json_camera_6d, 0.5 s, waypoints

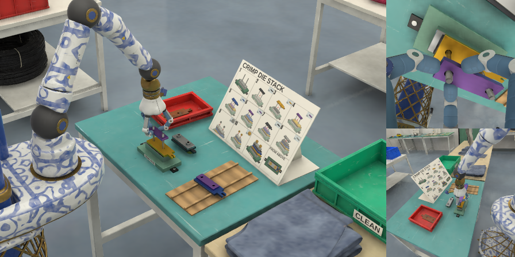R -139 11 2138, 2 84 55, 59 43 -68, 28, tips 0 -22 131, 19 11 131, -19 11 131. Base. Camera 1279, 1 -84 -55
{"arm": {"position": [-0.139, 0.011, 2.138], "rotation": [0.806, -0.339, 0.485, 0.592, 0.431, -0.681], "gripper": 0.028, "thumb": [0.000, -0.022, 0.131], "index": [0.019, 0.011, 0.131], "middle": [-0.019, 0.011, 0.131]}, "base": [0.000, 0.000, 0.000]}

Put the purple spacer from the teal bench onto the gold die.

{"arm": {"position": [-0.138, 0.046, 2.162], "rotation": [0.806, -0.340, 0.484, 0.591, 0.431, -0.682], "gripper": 0.013, "thumb": [0.000, -0.015, 0.128], "index": [0.003, 0.006, 0.122], "middle": [-0.003, 0.005, 0.122]}, "base": [0.000, 0.000, 0.000]}
